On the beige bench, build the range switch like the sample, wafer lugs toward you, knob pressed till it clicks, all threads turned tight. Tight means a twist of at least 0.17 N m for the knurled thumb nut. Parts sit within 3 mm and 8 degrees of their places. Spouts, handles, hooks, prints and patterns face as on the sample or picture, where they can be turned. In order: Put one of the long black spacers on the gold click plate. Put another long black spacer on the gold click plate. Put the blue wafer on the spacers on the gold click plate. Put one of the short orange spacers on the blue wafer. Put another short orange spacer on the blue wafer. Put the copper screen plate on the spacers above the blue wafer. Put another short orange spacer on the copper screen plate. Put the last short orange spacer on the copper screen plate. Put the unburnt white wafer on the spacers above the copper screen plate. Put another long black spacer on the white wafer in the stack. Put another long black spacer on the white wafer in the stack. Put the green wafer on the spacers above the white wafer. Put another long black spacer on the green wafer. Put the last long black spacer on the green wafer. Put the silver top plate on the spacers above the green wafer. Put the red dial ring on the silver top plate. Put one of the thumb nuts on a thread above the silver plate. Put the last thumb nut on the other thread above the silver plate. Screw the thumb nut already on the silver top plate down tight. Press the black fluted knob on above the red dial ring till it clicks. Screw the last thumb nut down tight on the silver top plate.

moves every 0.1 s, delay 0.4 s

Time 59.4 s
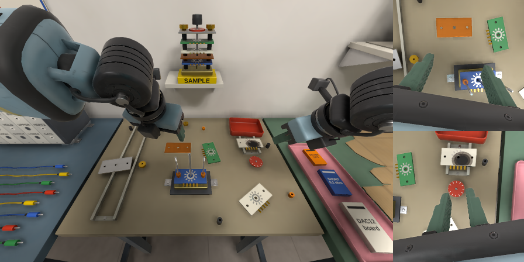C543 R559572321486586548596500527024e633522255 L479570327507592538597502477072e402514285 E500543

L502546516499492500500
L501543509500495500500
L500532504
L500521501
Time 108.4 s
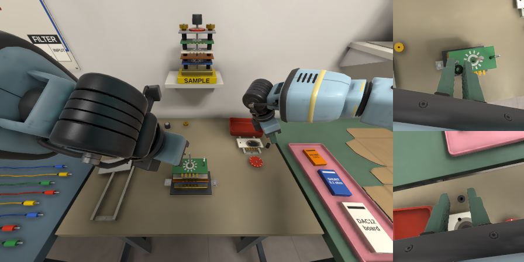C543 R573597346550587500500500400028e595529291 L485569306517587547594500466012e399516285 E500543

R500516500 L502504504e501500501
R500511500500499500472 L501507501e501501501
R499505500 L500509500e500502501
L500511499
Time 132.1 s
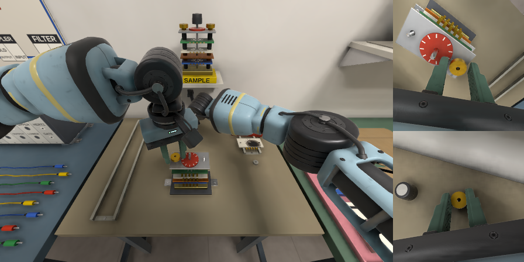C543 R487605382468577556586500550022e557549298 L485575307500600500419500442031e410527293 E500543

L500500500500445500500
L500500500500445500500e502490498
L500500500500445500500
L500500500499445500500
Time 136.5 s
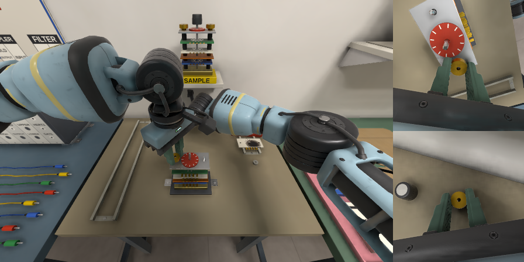C543 R487605382468577556586500550022e557549298 L485576307500600500426499432023e410528293 E500543

L499499500500553500500
L500499500500553500500
L499499500501553500500e499502500
L499499500500553499500
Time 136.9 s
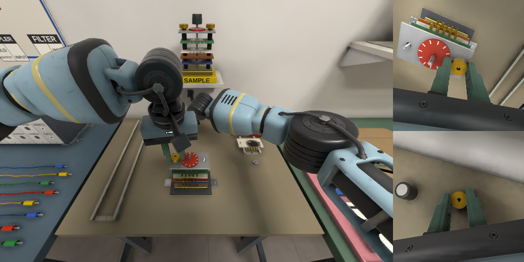C543 R487605382468577556586500550022e557549298 L485576307500600500400500503023e410531293 E500543

L499499500500549500508
L499499500500531500500
hold
L500501500500502500500
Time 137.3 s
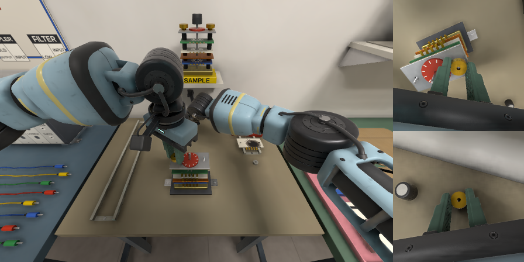C543 R487605382468577556586500550022e557549298 L485576307500600500425500566023e410532294 E500543

hold
hold
hold
L500500500500478500500
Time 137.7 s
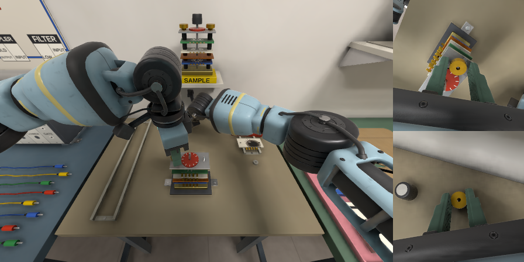C543 R487605382468577556586500550022e557549298 L485575307500600500463500593031e410534294 E500543

L500500500500456500500e499494499
L500500500500448501500
L500500500499448500500
L500500500499447500500
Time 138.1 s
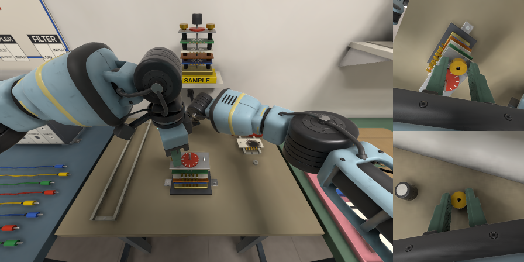C543 R487605382468577556586500550022e557549298 L485576307500600500452500588031e410534294 E500543

L500500500500447500500e499492499
L500500500500447500500
L500500500500447500500
L500500500500448500500
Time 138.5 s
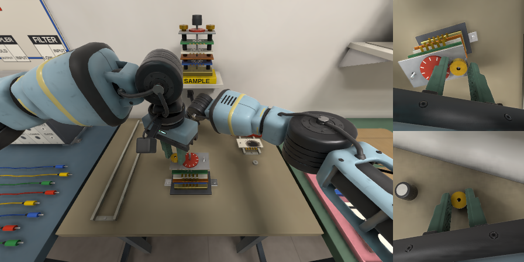C543 R487605382468577556586500550022e557550298 L485576307500600500404500530031e410532294 E500543

L500500500500448500500e499491498
L500500500499447500500
L500500500499447500500
L500500500500447500500
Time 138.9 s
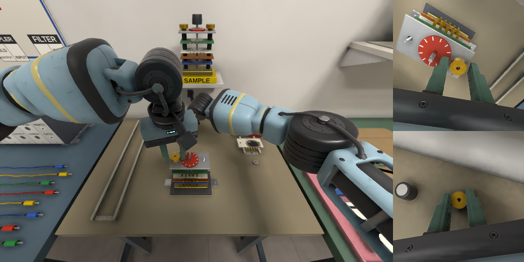C543 R487605382468577556586500550022e557549298 L485576307500600500411500454031e410529293 E500543

L500500500500447500500
L500500500500448500500e501490498
L500500501500447501500
L500500500500447500500
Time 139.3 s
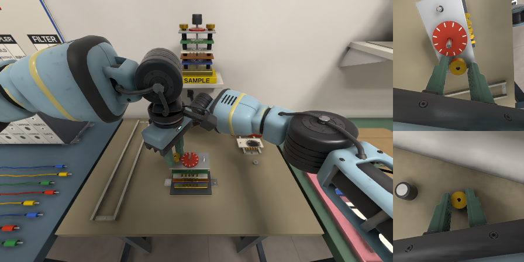C543 R487605382468577556586500550022e557549298 L485576307500600500470500405031e410526292 E500543

L500500500500448500500
L500500500500448500500e499490497
L500500500500447500500
L500500500500447500500
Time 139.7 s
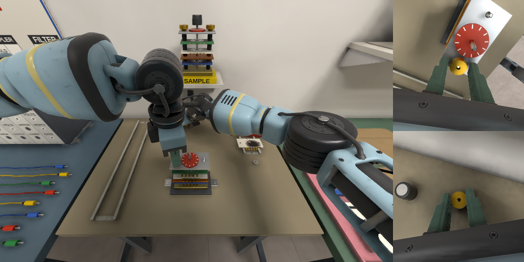C543 R487605382468577556586500550022e557550298 L485576307500600500545500411031e410523292 E500543

L500500501500448500500e502489497
L500500500499447500500
L500500500499447500500
L500500500500447500500
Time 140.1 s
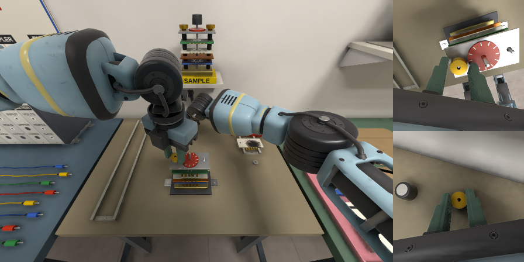C543 R487605382468577556586500550022e557550298 L485576307500600500595500468031e410519291 E500543

L500500500500448500500
L500500500500448501500e503487496
L500500500500451501500
L500500500500469500500
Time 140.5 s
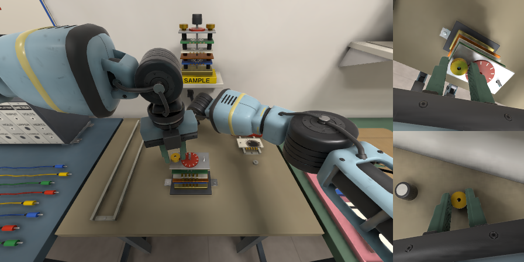C543 R487605382468577556586500550022e557549298 L485576307500600500593500536031e410515290 E500543

hold
L500500501500498500500
L501500501500500500489
L500500500
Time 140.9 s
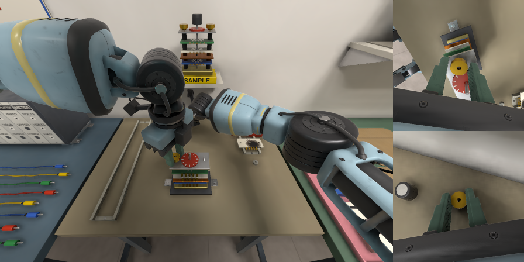C543 R487605382468577556586500550022e557549298 L485576307500600501545500589031e411510288 E500543

hold
hold
L500500500500503500500
L500500500500521500500
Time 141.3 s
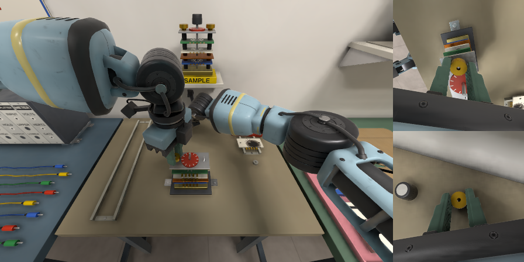C543 R487605382468577556586500550022e557549298 L485576307500600501543500590024e412510288 E500543

L500500500500541500500
L500500500500551500500e498509503
L500500500500553500500
L500500500500553500500
L500500500500553500500
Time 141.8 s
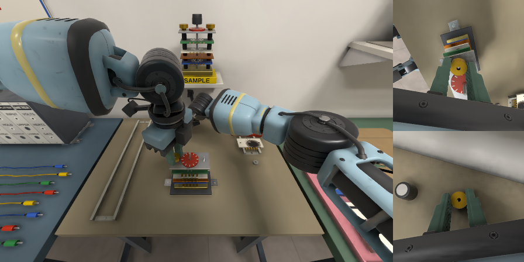C543 R487605382468577556586500550022e557549298 L485576307500600501561500579023e411512289 E500543

L500500500500553500500e497508502
L500500500500552500500
L500500500500553500500
L500500500500553500500
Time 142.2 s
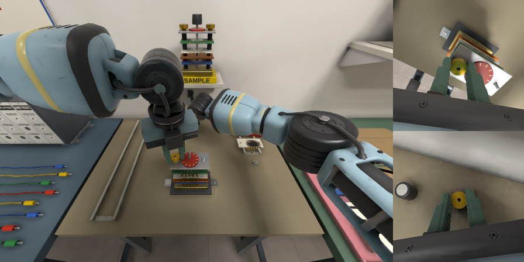C543 R487605382468577556586500550022e557549298 L485576307500600500599500513023e410517290 E500543

L500499500500553500500
L500499500500552500500e499505501
L500499500500552500500
L500499500500553500500
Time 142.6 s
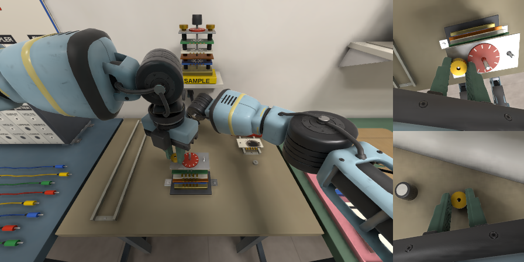C543 R487605382468577556586500550022e557550298 L485576307500600500580500440023e410521291 E500543

L500499500500553500500
L500499500500553500500
L500499500500553500500e499506501
L500499500500553500500
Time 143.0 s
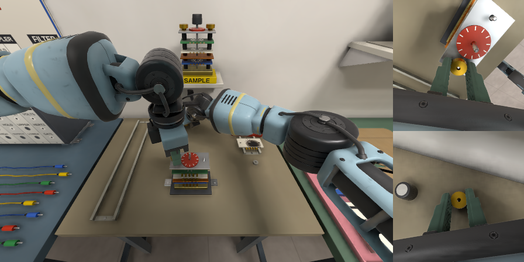C543 R487605382468577556586500550022e557549298 L485576307500600500525500403023e410523292 E500543

L500499500500553500500
L499499500500553500500e500505501
L499499500500553500500
L500499500500552500500
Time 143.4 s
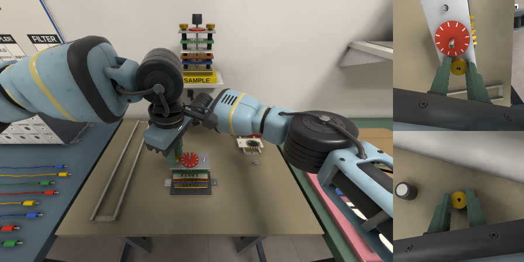C543 R487605382468577556586500550022e557549298 L485576307500600500449500414023e410527293 E500543

L500499500500552500500
L500499500500553500500e501503501
L500499500500553500500
L500499500500553500500
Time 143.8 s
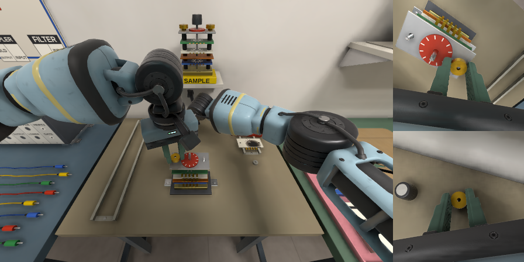C543 R487605382468577556586500550022e557550298 L485576307500600500401500484023e410531293 E500543

L499499500500553500500
L500499500500549500510e500501500
L500499500500531500508
L500500500500512500500
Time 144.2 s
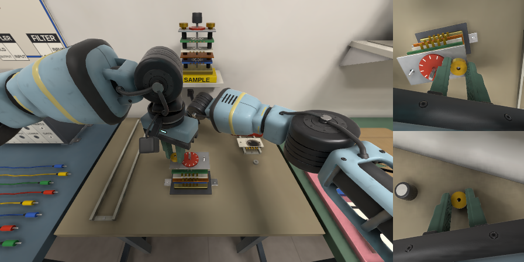C543 R487604382468577556587500550022e558549298 L485575307500600500418500558023e410532293 E500543

hold
hold
hold
L500500500500478500500
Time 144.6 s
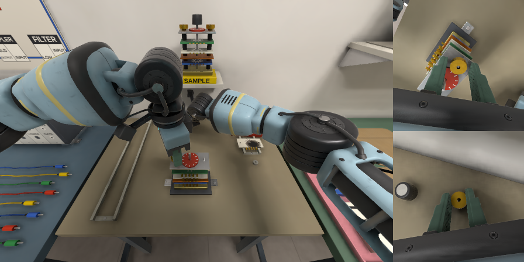C543 R487605382468577556586500550022e557550298 L485576307500600500463500593031e411534294 E500543

L500500500500456500500
L500500500500448500500
L500500500499448500500
L500500500499447500500e500492499
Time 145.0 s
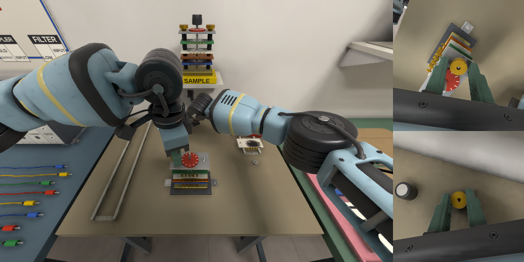C543 R487605382468577556586500550022e557550298 L485576307500600500452500588031e410533294 E500543

L500500500500447500500
L500500500500448500500
L500500500500447500500
L500500501500447500500e499491498
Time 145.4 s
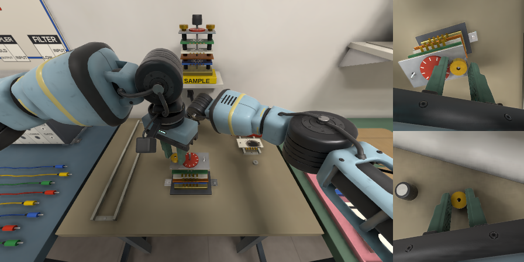C543 R487605382468577556586500550022e557550298 L485576307500600500404500529031e410531294 E500543

L500500500500447500500
L500500500499447500500
L500500500499448500500
L500500500500447500500
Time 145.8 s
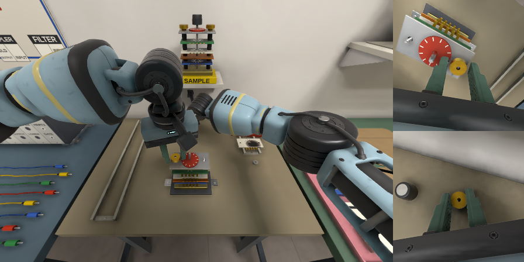C543 R487605382468577556586500550022e557550298 L485576307500600500411500454031e410529293 E500543

L500500500500447500500e500491498
L500500500500448500500
L500500500500448500500
L500500500500447500500
